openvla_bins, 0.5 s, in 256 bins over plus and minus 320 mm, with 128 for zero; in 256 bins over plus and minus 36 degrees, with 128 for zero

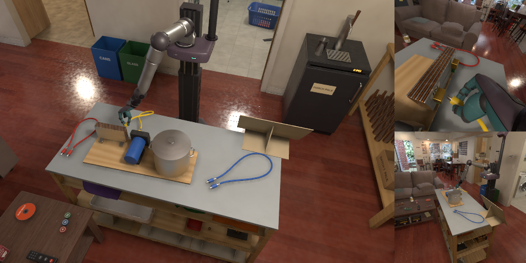R -459 -52 1669, -2 91 41, -96 -13 24, 14, tips 16 29 124, 17 58 125, 5 57 125, -10 43 56, -22 42 51. Base. Camera 1325, 4 -66 -75

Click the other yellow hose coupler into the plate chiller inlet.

128 127 129 128 128 128 0 127 128 128 128 128 128 128 128 128 128 128 128 128 128 128 128 128 128
